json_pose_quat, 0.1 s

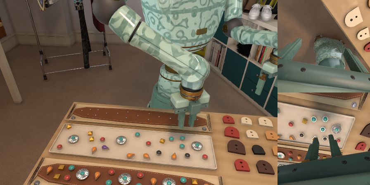R 428 -282 115, 0 1 -100, 22 98 0, 26. L 408 172 102, 0 0 -100, 0 -100 0, 110. Base. Camera 845 -683 628, -73 39 -57, 48 88 -1
{"right": {"position": [0.428, -0.282, 0.115], "rotation": [0.001, -0.110, -0.994, -0.003], "gripper": 0.026}, "left": {"position": [0.408, 0.172, 0.102], "rotation": [0.000, 1.000, 0.000, 0.000], "gripper": 0.110}, "base": [0.000, 0.000, 0.000]}

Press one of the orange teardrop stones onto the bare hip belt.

{"right": {"position": [0.449, -0.321, 0.087], "rotation": [0.000, -0.151, -0.988, -0.002]}, "left": {"position": [0.407, 0.172, 0.101]}}
